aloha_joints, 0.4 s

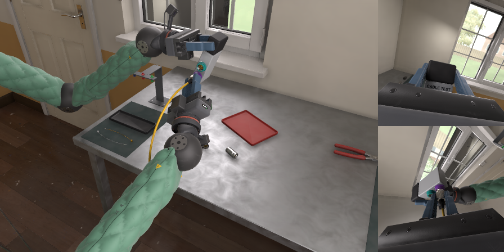R joints 39 22 -38 96 -44 31 56, 846 49 1203, 25 90 36, -64 43 -64, 20. L joints 38 23 -24 108 -139 29 5, 911 86 1290, 78 -60 17, -61 -79 7, 60. Torso joints 792. Camera 732 -643 1578, 12 79 -60, 99 -15 0
[0.656, 0.394, -0.415, 1.888, -2.418, 0.513, 0.091, 0.54, 0.679, 0.391, -0.658, 1.681, -0.773, 0.544, 0.978, 0.18, 0.792]

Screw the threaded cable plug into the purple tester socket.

[0.656, 0.396, -0.416, 1.889, -2.417, 0.517, 0.093, 0.45, 0.679, 0.393, -0.659, 1.684, -0.774, 0.542, 0.980, 0.32, 0.792]
